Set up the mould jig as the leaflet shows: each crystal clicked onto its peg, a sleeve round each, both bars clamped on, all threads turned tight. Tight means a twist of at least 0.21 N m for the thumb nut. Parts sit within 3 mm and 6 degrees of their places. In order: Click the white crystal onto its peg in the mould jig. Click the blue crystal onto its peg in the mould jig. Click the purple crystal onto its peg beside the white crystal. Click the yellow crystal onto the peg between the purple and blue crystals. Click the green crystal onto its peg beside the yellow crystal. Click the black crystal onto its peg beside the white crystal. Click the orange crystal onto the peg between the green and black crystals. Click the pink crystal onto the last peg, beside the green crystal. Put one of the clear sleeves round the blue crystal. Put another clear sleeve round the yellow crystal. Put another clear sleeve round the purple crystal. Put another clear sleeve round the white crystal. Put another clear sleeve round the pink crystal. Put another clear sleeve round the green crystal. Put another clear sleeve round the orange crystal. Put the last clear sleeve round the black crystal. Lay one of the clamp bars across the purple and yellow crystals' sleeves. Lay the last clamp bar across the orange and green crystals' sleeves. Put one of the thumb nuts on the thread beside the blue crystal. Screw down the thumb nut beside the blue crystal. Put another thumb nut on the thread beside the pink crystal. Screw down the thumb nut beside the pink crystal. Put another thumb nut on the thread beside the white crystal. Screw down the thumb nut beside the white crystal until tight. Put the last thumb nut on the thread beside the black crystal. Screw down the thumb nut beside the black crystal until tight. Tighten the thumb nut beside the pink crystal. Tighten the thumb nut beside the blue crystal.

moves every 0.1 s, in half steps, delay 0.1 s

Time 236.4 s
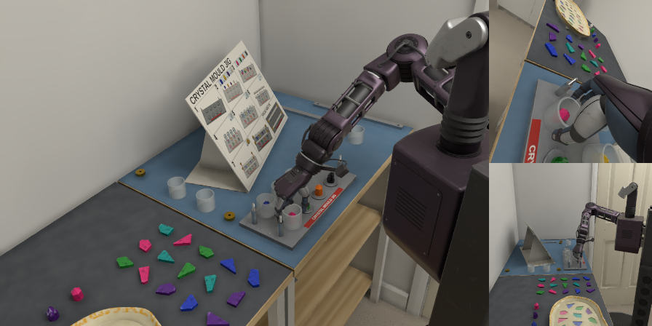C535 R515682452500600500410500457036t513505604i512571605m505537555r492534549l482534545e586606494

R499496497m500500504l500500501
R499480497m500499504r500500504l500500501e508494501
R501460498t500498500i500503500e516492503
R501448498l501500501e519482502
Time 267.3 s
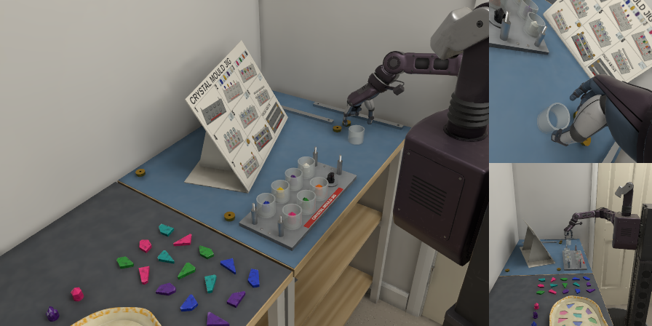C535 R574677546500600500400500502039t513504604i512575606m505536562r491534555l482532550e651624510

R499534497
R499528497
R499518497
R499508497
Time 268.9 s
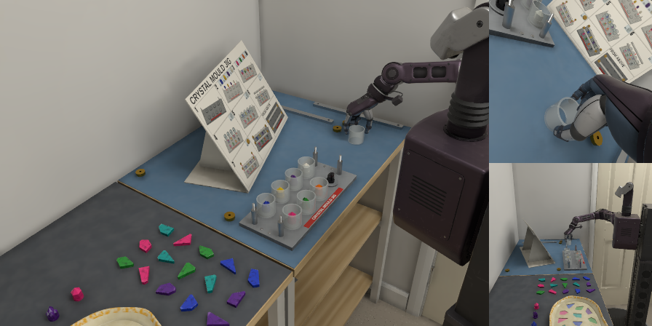C535 R574684546500600500400500502029t513510605i512567605m505536562r491534555l482532550e650627511

Rm500500497
Rt500510499i501490499r500500498l501501498
Rt501510499m500500497r500500498l501500498
Rm500500497r500500498
Rr500500498l500500498
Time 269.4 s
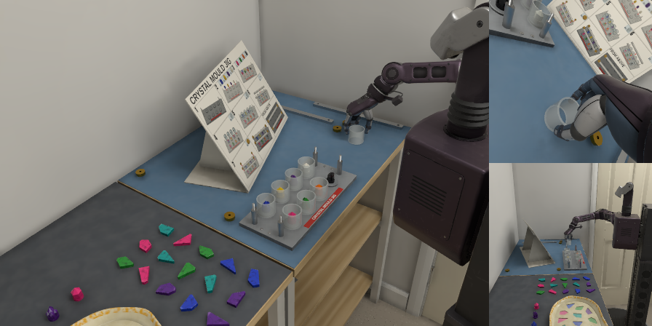C535 R574684546500600500400500502027t512512604i513566605m506536559r491534553l483533548e650627511

R497482497502498501500m500500497r500500498l500500498
R496454494502496501500
R491430481500492500500m500500498r500500498l500500498
R483416464500488500500
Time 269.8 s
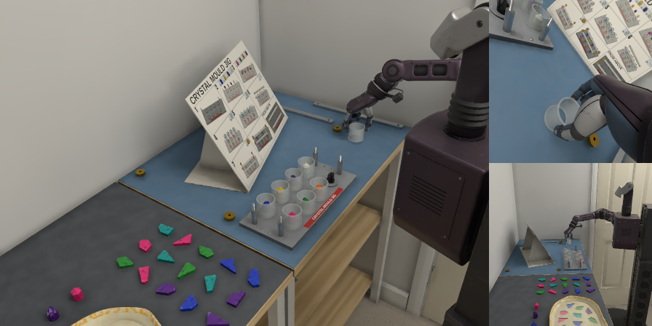C535 R573680546500600500400500501027t513512604i513566605m506536555r491534550l482533546e650626510

R473418444501486498500m500501498r500501498l500501498e498466499
R462432428501488498500
R455452416500488500500
R452472406499488502500
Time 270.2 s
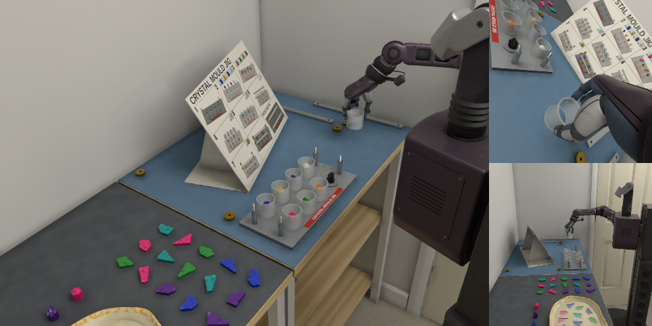C535 R568664535500600501400500493027t513512604i512566605m506537553r492535548l482534544e651620510

R451484404499486502500r500501499l500501499
R451494404498486499500
R449498403498486499500
R449498403500488500500e456484515
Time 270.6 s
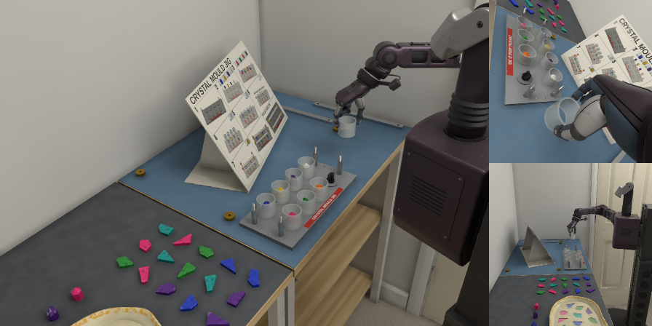C535 R558660516500600501401500483028t513512604i512566605m506537553r492536547l482535543e646618512

R450498401499488502500e450478515
R451500404499488502500
R461518421500490500500
R477552454500494500500
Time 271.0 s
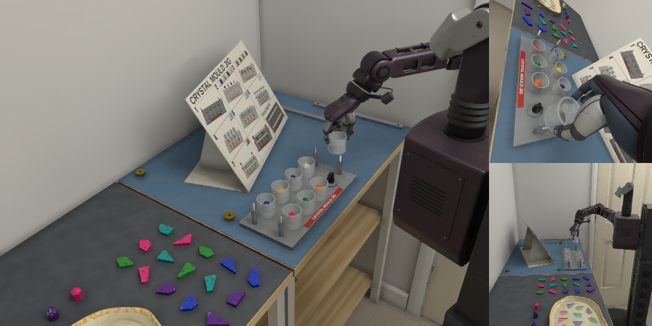C535 R548660496500600501403500475028t513512604i512566605m506537553r492536547l482535542e635614515

R492572483
R500568496497498501500
R501546498
R498522499
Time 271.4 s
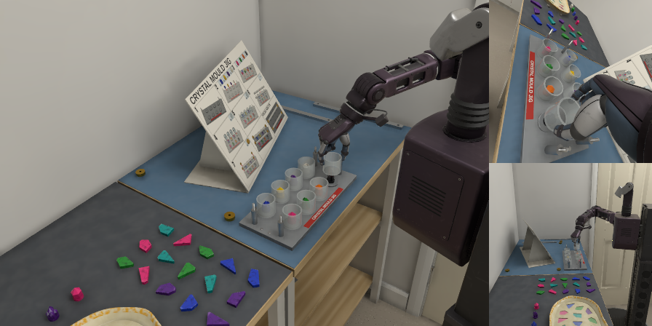C535 R545672490500600500404500472028t513512604i512566605m506537553r492536547l482535542e630619517

hold
hold
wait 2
R499510497
R499520497
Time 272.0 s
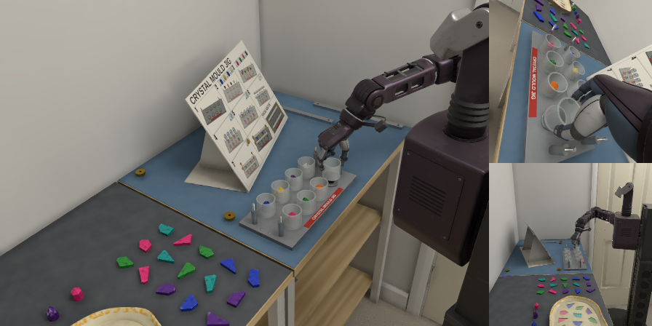C535 R545675490500600500404500471028t513512604i512566605m506537553r492536547l482535542e630621517

R499524497
R499520497
R499516497
R499510497
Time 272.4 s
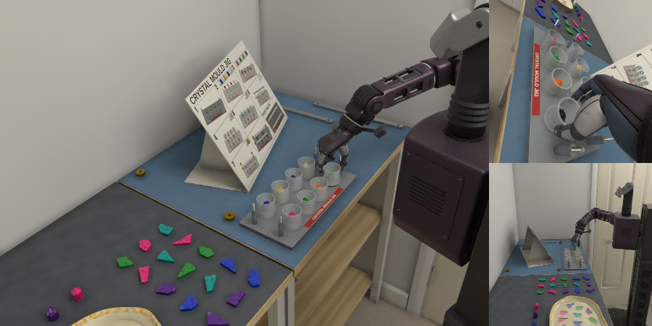C535 R545679490500600500404500471028t513512604i512566605m506537553r492536547l482535542e630623517

R499506497
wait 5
R498500499
hold
hold
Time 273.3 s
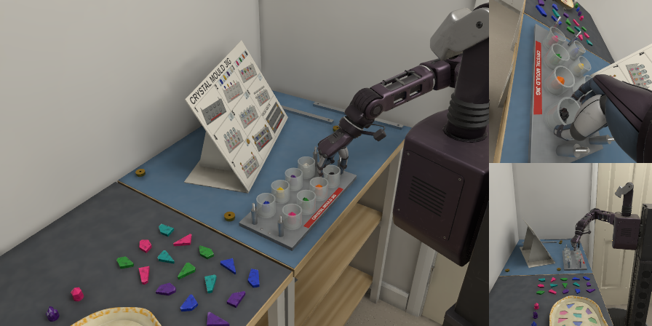C535 R545681490500600500404500471027t513512604i512566605m506537553r492536547l482535542e629624518

hold
Rt500505500i500495500
Rt499500500i500499500
Rt500498500i500502500
Rt500496500i500504500
Rt500495500i500505500
Rt500497500
Rm500499504r500499504l500499503
Rm500499506r500499503l501498503
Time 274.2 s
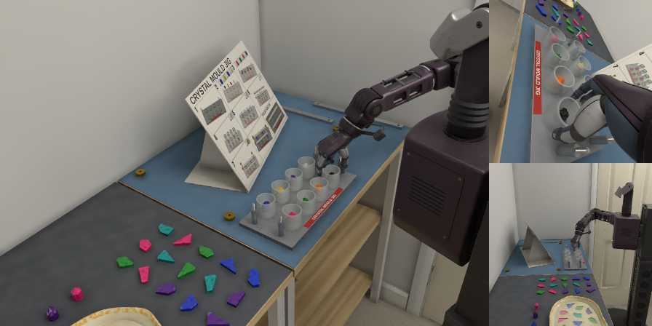C535 R545681490500600500404500471035t513507605i512572606m506537553r492536547l482535542e629624517

Rm500499506r500498504l501499505
Rm500500505r500499504l500500502
R501488498m500500504l500500502
R501470498r500500504l500500501
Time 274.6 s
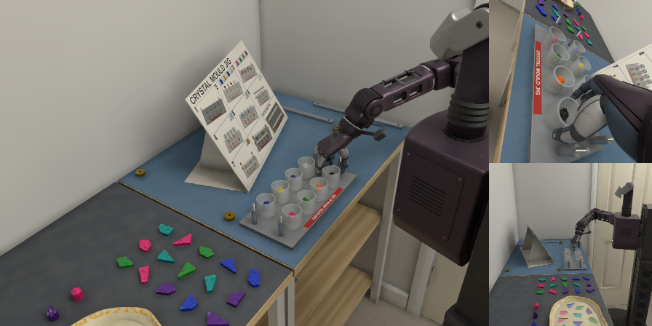C535 R545681490500600500404500471035t513507605i512572606m506536560r492534553l482533547e629624517

R499454497r500500502e507470499
R499446497l500500501
R499446497l500500501
R499456497l500500501
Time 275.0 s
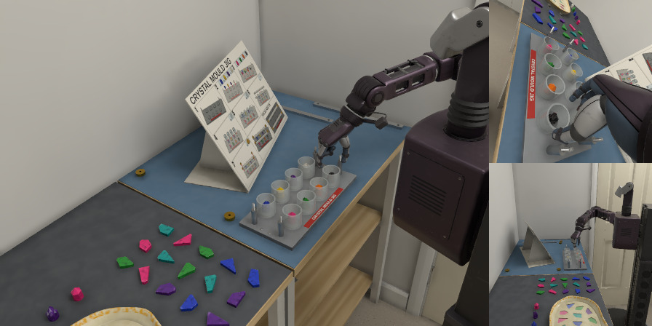C535 R545671490500600500404500471035t513507605i512572606m506536562r492534555l482533548e630619517

R499470497l500500501
R499486497
R498496499
Rl501500501
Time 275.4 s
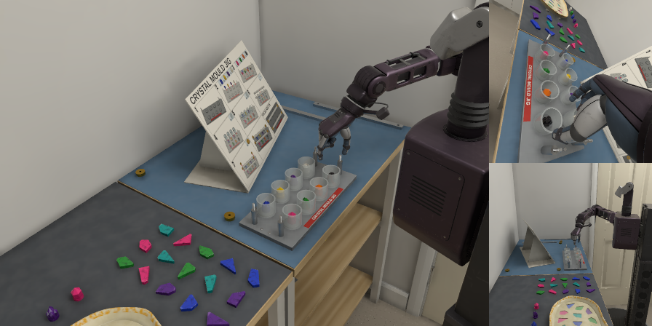C535 R545666490500600500404500471035t513507605i512572606m506536562r492534555l482533549e631617517

hold
Rt500499500i501501500m500500501
Rt500496500i502505500m499501510
Rt500490500i504511500m498513529
Rt500486499i505515499m499532540
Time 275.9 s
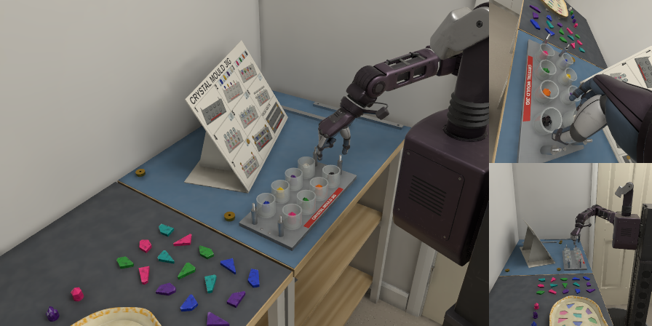C535 R545666490500600500404500471038t513505605i514575606m505536568r492534555l482533550e631617517

Rt500487498i505510499m500549532
Ri504506499m501538517
Rt500496499m501525502
Rt500498500m501511499
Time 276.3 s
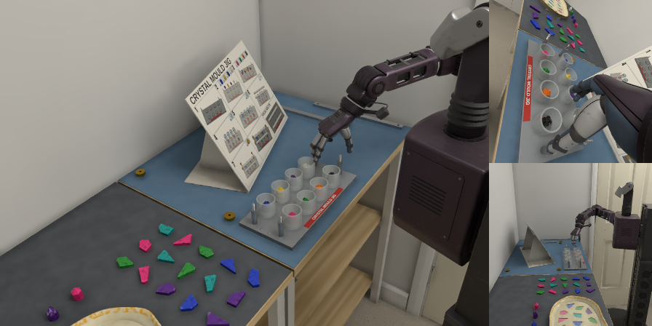C535 R545666490500600500404500471081t513491603i519588605m505582606r492534555l482533550e631617517

hold
hold
hold
R507498519500516500500t500512501i500494501m500492500
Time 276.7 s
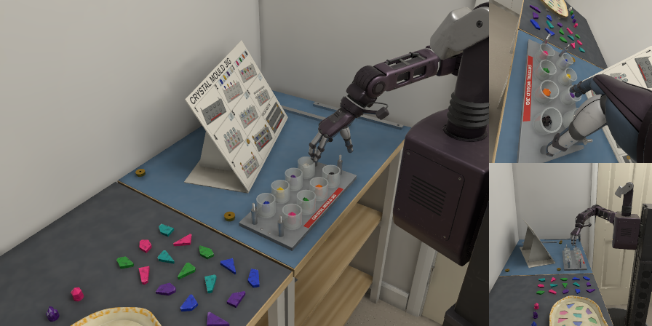C535 R545666490500600500404500471081t513489603i520589604m505589605r492534555l482533550e631617517

R515498540500532500500i500488501m500488500
R521500551502538501500t500514500i500487500m500488500
R519500550502538501500t500512500i500489500m500488500
R517500549500538500500t500513500i500489500m500488500
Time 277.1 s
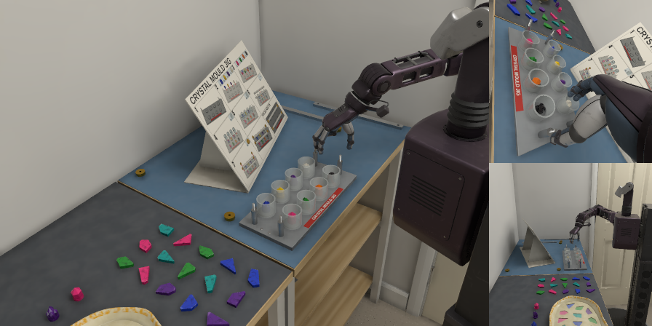C535 R548666499500600500400500492062t513503604i520576605m505578605r492534555l482533550e636617516

R518500552501540498500t500514500i500488500m500488500
R518500552501540498500t500506500i500489500m500489500
R519498550500538500500t500503500i500495500m500495500e519494491
R519498550502538501500t500502500i500497500m500496500
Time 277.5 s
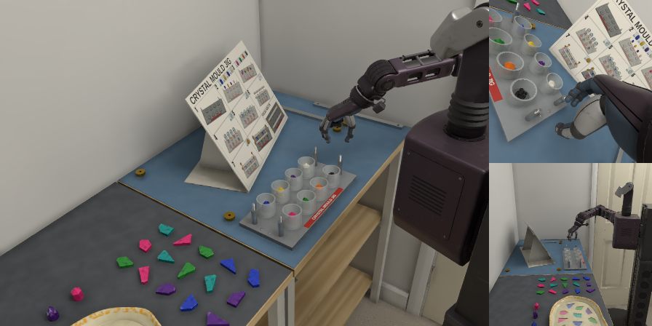C535 R552666510500600500402500520035t513515604i520563605m505564605r492534555l482533550e641618514

R519498550503538499500t500503500i500498500m500499500
R517500549501540498500m500498500
R517500549500540500500t500503500i500497500m500498500
R519500550500538500500t500499500i500499500m501500500
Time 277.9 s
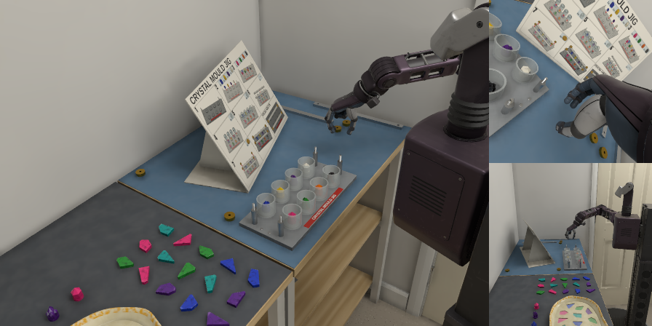C535 R556666521500600500412500547031t513518604i520560605m505561605r492534555l482533550e644617513

R519500550500538500500t500500501i500501500m500499500
R518498552503538499500t500499500i500501500
R517498549503538499500
R517498549500538500500
